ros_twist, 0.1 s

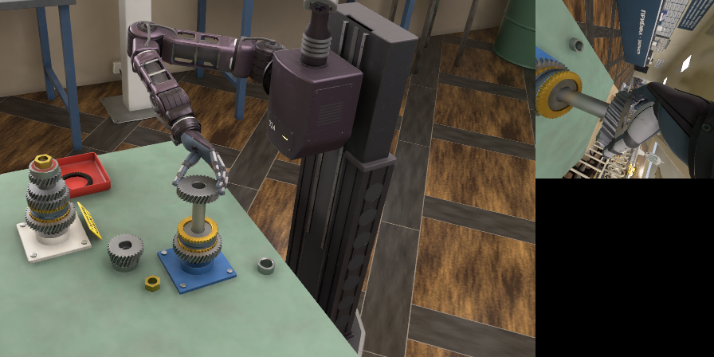R 390 118 229, 54 67 -51, -78 62 0, 81, tips 12 -9 103, 19 89 104, 5 87 107, -10 83 102, -23 82 89. Base. Camera 846 1045 992, -46 -68 -58, -86 50 10

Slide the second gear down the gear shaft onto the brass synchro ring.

twist: {linear: {x: 0.000, y: 0.000, z: 0.000}, angular: {x: 0.00, y: 0.00, z: 0.00}}
gripper: {position: 0.069}
thumb: {thumb_x: 0.000, thumb_y: 0.000, thumb_z: 0.000}
index: {index_x: 0.000, index_y: 0.000, index_z: 0.000}
middle: {middle_x: 0.000, middle_y: 0.000, middle_z: 0.000}
ring: {ring_x: 0.000, ring_y: 0.000, ring_z: 0.000}
little: {little_x: 0.000, little_y: 0.000, little_z: 0.000}
cmd_vel: {linear: {x: 0.000, y: 0.000}, angular: {z: 0.00}}
